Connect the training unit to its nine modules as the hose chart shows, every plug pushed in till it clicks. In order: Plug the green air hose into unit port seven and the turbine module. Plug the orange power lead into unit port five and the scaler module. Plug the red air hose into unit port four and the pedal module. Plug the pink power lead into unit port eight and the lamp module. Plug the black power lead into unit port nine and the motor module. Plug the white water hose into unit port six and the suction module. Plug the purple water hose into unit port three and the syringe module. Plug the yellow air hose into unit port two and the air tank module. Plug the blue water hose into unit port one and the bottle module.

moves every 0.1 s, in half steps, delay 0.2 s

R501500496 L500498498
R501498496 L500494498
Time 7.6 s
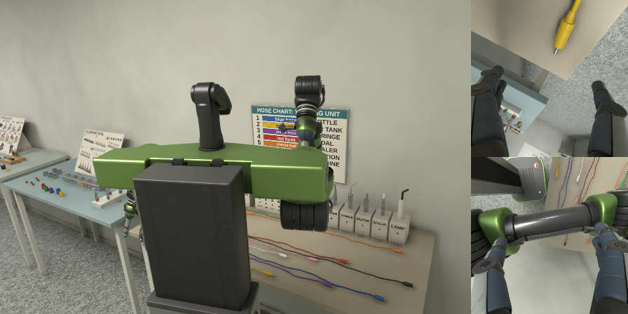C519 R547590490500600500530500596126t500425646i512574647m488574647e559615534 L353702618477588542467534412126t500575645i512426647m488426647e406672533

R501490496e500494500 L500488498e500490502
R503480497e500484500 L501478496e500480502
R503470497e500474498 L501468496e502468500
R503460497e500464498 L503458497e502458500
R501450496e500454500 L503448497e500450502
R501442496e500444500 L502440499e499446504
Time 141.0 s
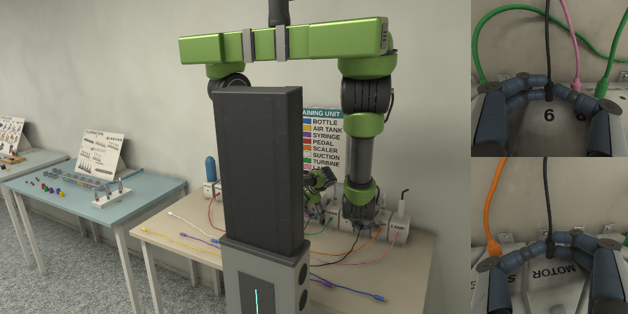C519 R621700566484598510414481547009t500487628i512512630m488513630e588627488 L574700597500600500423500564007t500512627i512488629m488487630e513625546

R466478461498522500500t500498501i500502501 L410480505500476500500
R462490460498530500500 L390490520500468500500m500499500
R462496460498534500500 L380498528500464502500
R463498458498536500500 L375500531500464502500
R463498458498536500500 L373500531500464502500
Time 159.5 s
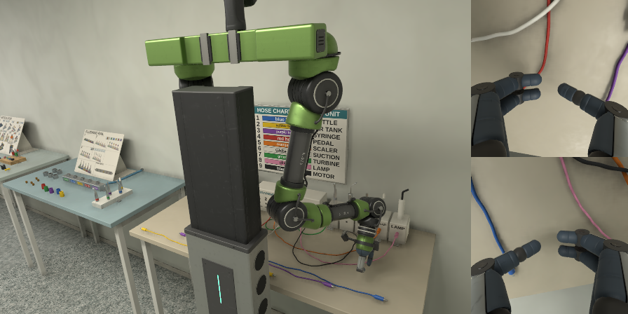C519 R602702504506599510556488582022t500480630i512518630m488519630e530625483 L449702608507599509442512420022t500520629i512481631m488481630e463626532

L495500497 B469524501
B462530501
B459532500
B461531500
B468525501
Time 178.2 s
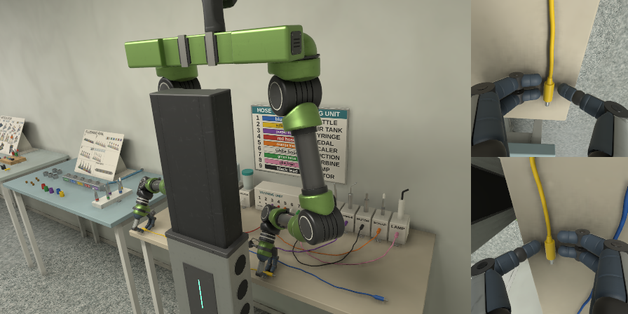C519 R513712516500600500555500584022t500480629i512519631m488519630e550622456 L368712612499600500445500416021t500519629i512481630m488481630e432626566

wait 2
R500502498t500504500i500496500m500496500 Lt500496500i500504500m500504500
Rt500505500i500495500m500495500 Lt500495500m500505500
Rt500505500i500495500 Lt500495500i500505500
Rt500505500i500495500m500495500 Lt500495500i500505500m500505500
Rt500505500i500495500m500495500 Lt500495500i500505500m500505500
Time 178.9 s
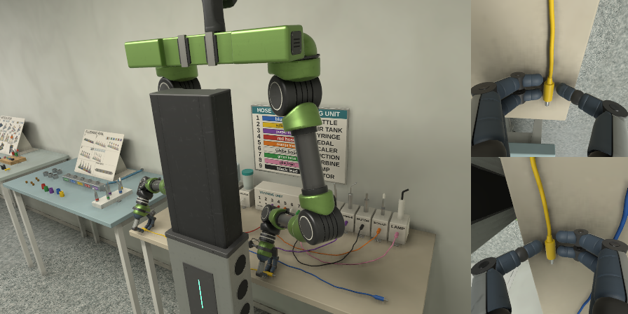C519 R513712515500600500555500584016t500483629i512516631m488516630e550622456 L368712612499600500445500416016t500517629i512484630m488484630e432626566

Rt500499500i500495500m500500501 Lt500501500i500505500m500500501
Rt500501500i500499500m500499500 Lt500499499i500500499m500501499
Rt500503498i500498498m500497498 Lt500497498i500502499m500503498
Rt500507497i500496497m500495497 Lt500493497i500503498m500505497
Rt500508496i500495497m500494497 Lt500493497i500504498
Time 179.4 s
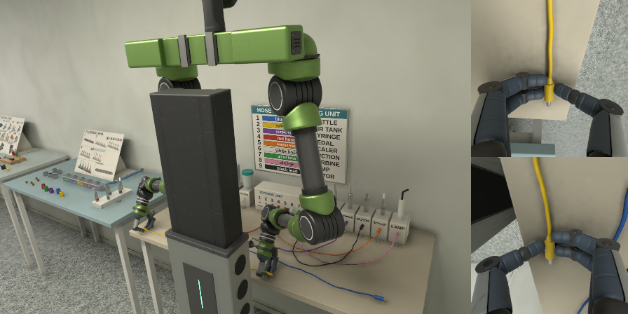C519 R513712515500600500555500584009t500486629i512511631m488513631e550622456 L368712612500600500445500416009t500514629i512488630m488487631e432626566

L500498498t500494497m500505498
R500496500t500506497 L502494499t500494497i500505498
R500492500 L502490499
R498488500 L503486497m500506497
R496484501 L505484495
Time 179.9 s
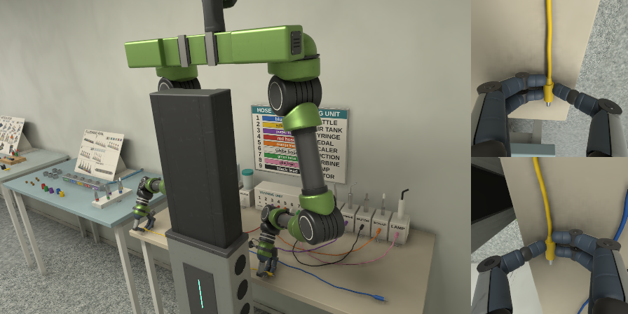C519 R513712516500600500555500584007t500488629i512511630m488513631e550622456 L368712612500600500445500416007t500512628i512488630m488487631e432626566

R490478506 L513476491
R486470513 L521470489500502500500
R491462527500494500500 L539462493500508500500
R501458537500486500500 L555458503500514500500
R523466547505476497500 L565464520500524500500
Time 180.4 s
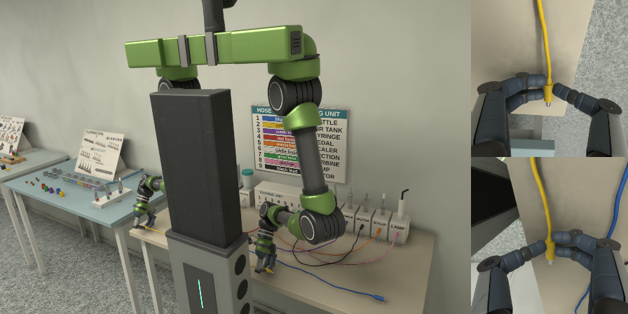C519 R512708517500600500555500584007t500488629i512511630m488513631e551622456 L370708611500600500445500417007t500512628i512488630m488487631e434627563

R543476552510470494500 L568476535500530498500
R556484551516468494500 L568484543500532498500
R558486549520466493500 L565486545500534498500
R558488547523466491500 L564486542500534500500
R558488547523466491500 L564486542500534500500
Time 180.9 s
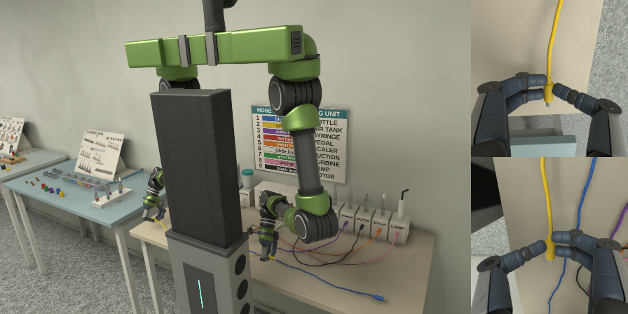C519 R519701528502600507537493593007t500488629i512511630m488513631e546624459 L385701617500600500429500429007t500512628i512488631m488487631e442628557

R560488548520466493500 L565486545500534500500
R562486550517466496500 L567486547500534498500
R561486552515464498500 L569488546500536498500
R559488552513462497500 L570488544500538498500
R556488551509460498500 L570488542500540498500
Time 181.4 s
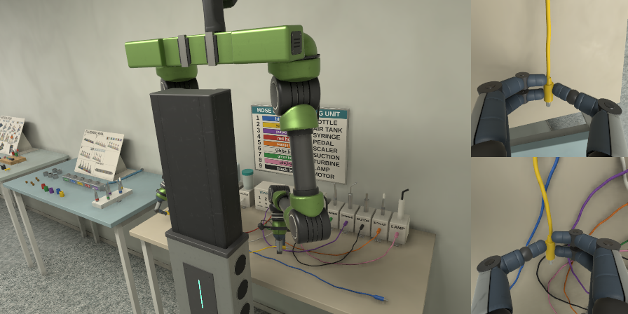C519 R532698540501597523511477597007t500488629i512511630m488513631e541624460 L400698627499600499413499451007t500512628i512488631m488487631e444628556

R554490550505460497500 L569488538502540499500
R548492547502460499500 L568490533502540499500
R544492546500462498500 L567492529500540500500
R541492543499462498500 L566492524500540500500
R536494540497462497500 L563492522500538500500
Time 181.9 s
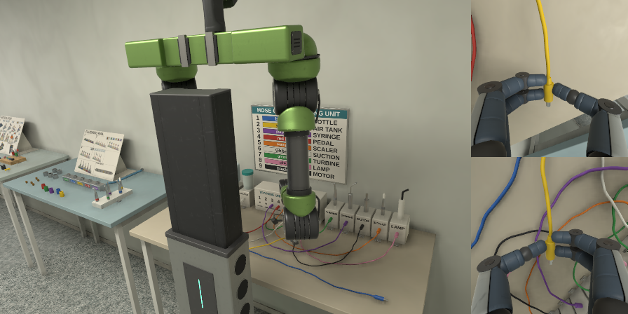C519 R544696551494596527482473594007t500488629i512511630m488513631e537627469 L415696636500600500402500479007t500512628i512488631m488487631e446628555

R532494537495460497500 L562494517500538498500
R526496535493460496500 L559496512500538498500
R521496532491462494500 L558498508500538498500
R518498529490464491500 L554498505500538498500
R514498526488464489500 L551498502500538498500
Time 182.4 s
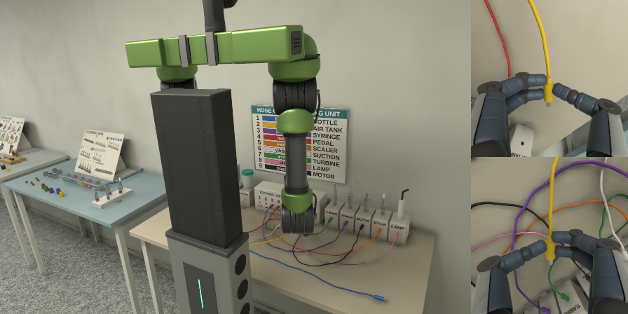C519 R551695559489597521456476587007t500488629i512511630m488513631e537628478 L428695640499600499400499506007t500512628i512488631m488487631e447628554

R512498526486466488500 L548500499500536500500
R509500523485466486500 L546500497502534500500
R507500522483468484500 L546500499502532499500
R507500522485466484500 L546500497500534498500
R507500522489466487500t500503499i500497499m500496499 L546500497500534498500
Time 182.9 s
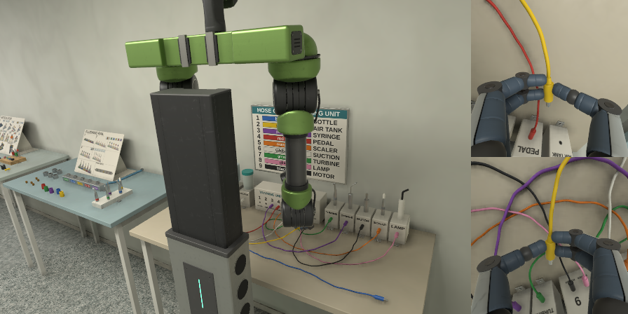C519 R554695565492599509433488573007t500488629i512511630m488513631e539629488 L439695641499600500406499534007t500512628i512488631m488487631e447629550

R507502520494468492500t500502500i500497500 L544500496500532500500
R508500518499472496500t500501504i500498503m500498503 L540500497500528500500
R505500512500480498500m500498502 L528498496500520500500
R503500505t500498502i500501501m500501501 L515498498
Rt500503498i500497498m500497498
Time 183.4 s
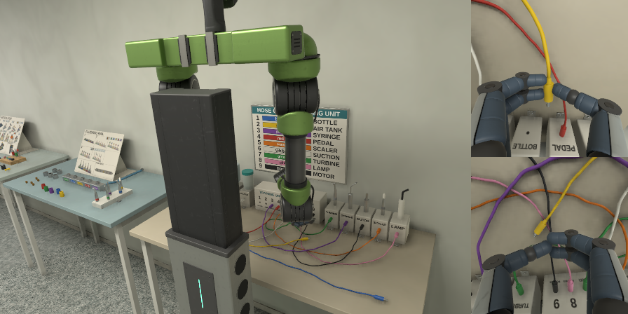C519 R556695571499600500416500555000t500494627i512505629m488506629e539628495 L449695641499600500417500556007t500512628i512488631m488487631e446629547

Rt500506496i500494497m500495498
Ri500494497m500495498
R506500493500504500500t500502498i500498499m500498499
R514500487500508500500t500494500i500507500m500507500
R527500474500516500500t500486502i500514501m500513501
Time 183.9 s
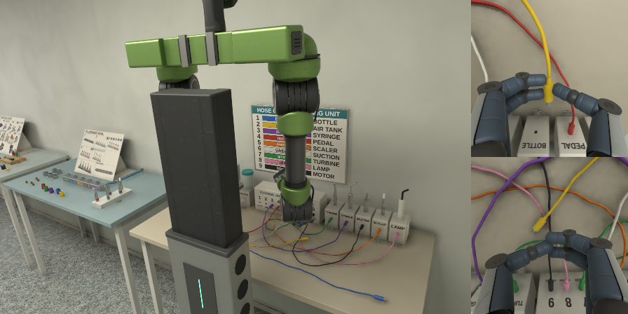C519 R556695572500600500414500551000t500496628i512503630m488504629e539628495 L451695641500600500420500560007t500512628i512488631m488487631e446629547

R540500462500522500500t500486502i500514501m500514501
R554500449500530500500t500490501
R565500444500536500500
R571502437500540500500
R573504436500542498500
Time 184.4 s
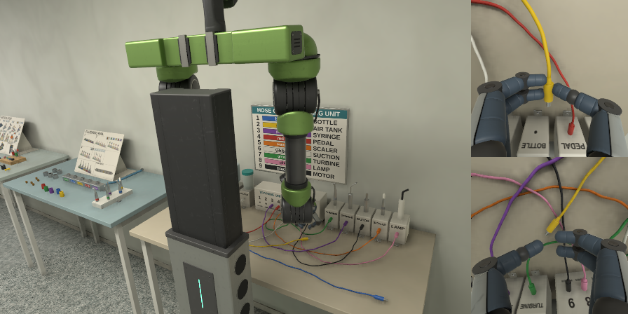C519 R563695566500600500421500561018t500482629i512517631m488517630e539629491 L451695641500600500420500560007t500512628i512488631m488487631e446629547

R574502434500544498500
R574504434499544498500
R573504436498542500500
R573504436498542500500
R566502440500538498500
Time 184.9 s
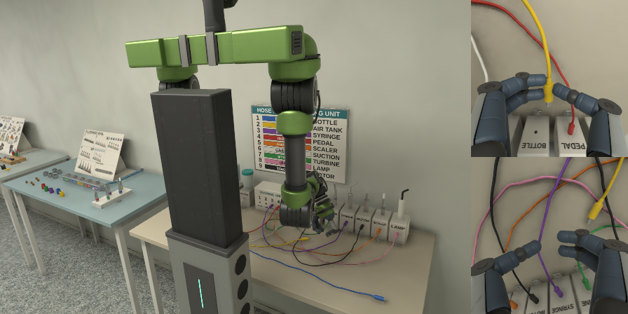C519 R581696550500600500448499585021t500480629i512518631m488519630e538629487 L451695641500600500420500560007t500512628i512488631m488487631e446629547

R560502447500534498500
R545500458499526498500
R534500469498520500500
R519500480498512500500
hold
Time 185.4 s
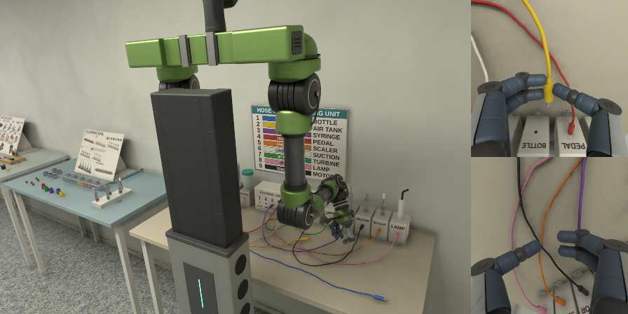C519 R594697539500600500471499596021t500480629i512518631m488519630e538629487 L451695641500600500420500560007t500512628i512488631m488487631e446629547

hold
hold
hold
L500498498
L503498497 B500502500
L504498493 B501503500
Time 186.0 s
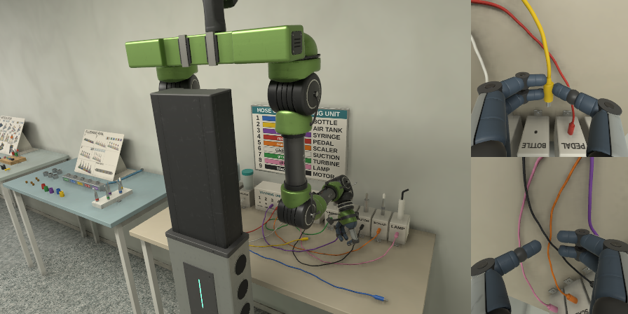C519 R596697537500600500475500597021t500480629i512518631m488519630e538629488 L451695641500600500420500560007t500512628i512488631m488487631e446629547

R498498500 L504500491 B501504500
L507500489 B501506500
L511500488 B501508500
L512498484 B502509500
L514500483 B502509500
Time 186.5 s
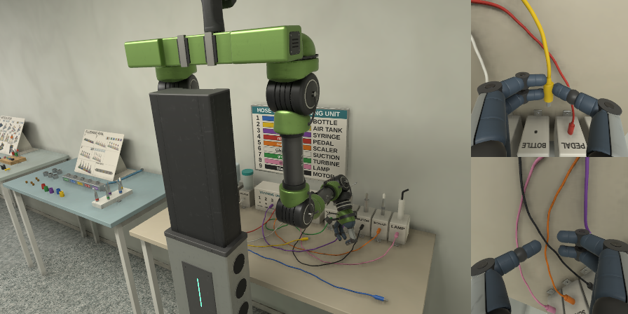C519 R594697539500600500475500597021t500480629i512518631m488519630e536629490 L451695641499600500420500560007t500512628i512488631m488487631e444629548

L519498482 B502511500
L521498481 B502512500
L522498477 B502513500
L523500475 B502513500
L523500473 B503514500
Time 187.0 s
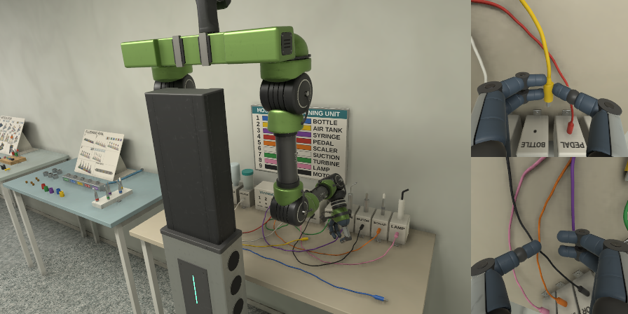C519 R590697543500600500475500597021t500480629i512518631m488519630e532629494 L451695642499600500420499560007t500512628i512488631m488487631e438628550

L525500473 B503515500
L527500474 B503516500
L525500473 B503516500
L526498471 B503516500
L528498472 B503516500
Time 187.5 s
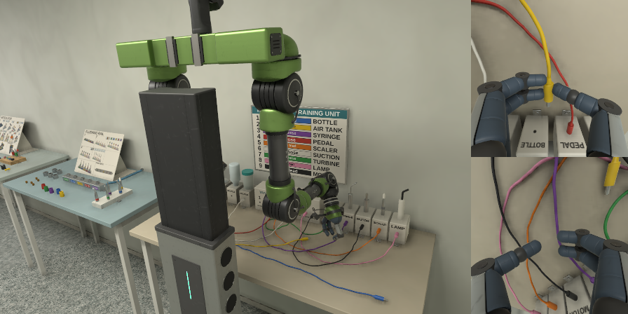C519 R584697549500600500475500597021t500480629i512518631m488519630e527629499 L451695642499600500420499560007t500512628i512488631m488487631e432628552

L528498470 B503516500
L528500470 B503516500
L528500470 B503516500
L528500472 B503516500
L525498473 B503516500
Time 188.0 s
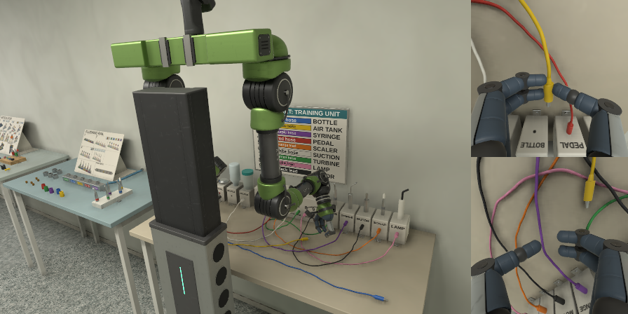C519 R577697556500600500475500597021t500480629i512518631m488519630e520629506 L451695642499600500420499560007t500512628i512488631m488487631e422628557

L525498475 B502515500
L525498475 B502514500
L523500475 B502513500
L522500477 B502512500
L519500480 B502510500
